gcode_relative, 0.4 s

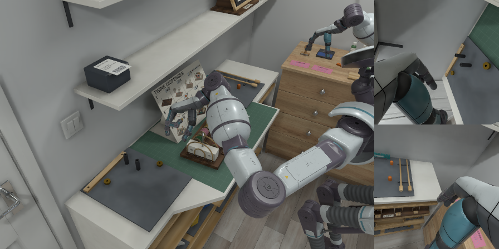R 527 -357 311, -2 18 -98, 95 -31 -8, 119, tips 21 -14 152, 30 130 154, 6 130 155. L 594 647 261, -25 61 -75, -93 -38 0, 33, tips 21 -21 153, 21 -94 154, 9 -55 92. Base. Camera -92 1229 1034, 57 -53 -63, -69 -73 -1

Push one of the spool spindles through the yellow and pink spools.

T1 G91 G1 X5.5 Y3.5 Z1.9 A-1.1 B0.0 C-1.1 S119.0
T2 G91 G1 X0.0 Y0.0 Z0.0 A0.0 B0.0 C0.0 S32.5
